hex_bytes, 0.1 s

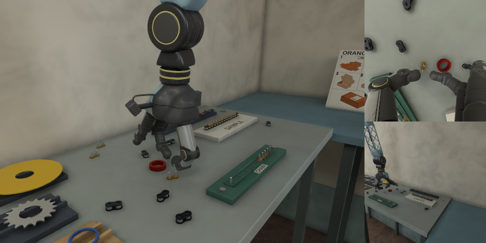R -25 257 533, -5 100 7, -54 -9 84, 19, tips 0 -22 158, 30 117 164, 0 20 160, -30 124 157. Camera 1159, 0 30 95, 100 0 0

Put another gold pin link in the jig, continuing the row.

7FF7F68367FD8007F5E06800800800800800800800800800800800800
